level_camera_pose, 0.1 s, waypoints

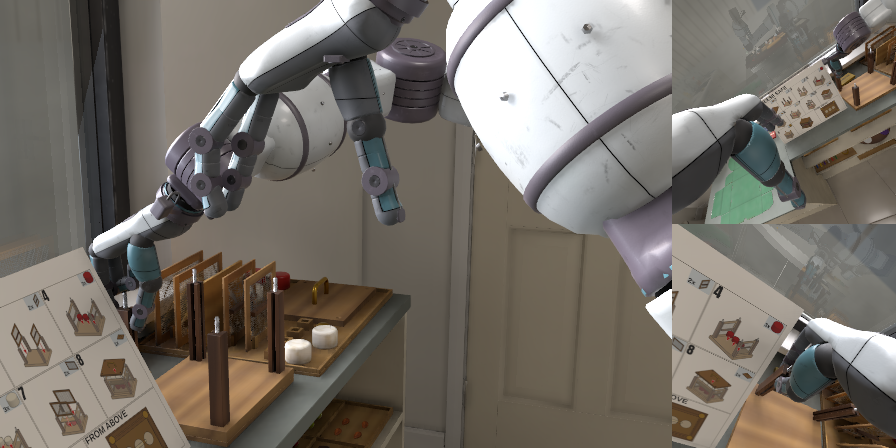R -285 383 1088, -3 100 2, -91 -4 41, 3, tips 22 42 153, 24 76 154, 9 56 78. L -26 133 665, 0 100 -1, 94 0 -33, 119, tips 21 14 152, 30 -130 154, 6 -130 154. Base. Camera 543, 0 23 97, 100 0 0
R429596522497600502409496541003t500500500i500500500m500500500 L493533416500600499594500467119t500500500i500500500m500500500 B500500500

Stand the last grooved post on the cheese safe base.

R428596522496600502408496540000t503520493i503482494
